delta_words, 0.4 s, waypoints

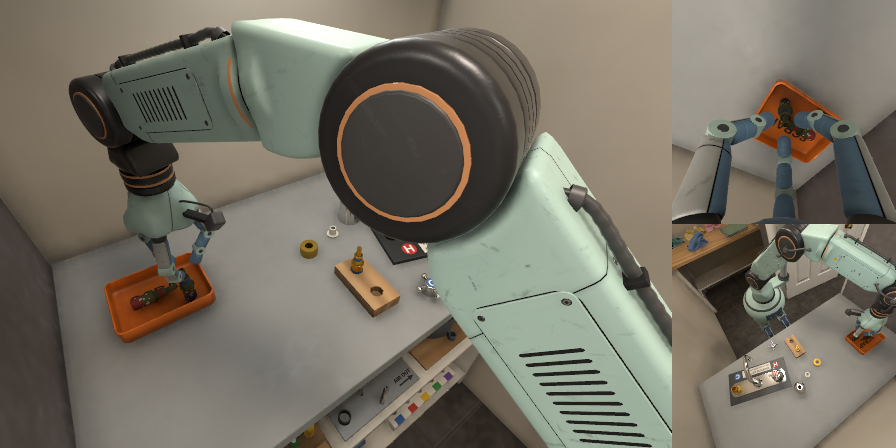R -228 399 365, 0 100 0, -77 0 -64, 27, tips 0 -21 147, 19 11 146, -18 11 146. Base. Camera 490, 3 64 77, 100 -5 0

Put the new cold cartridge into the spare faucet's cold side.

R right 60 up 40 away 10 ccw 6 open 4t500498500i501501500m498501500 B500500500
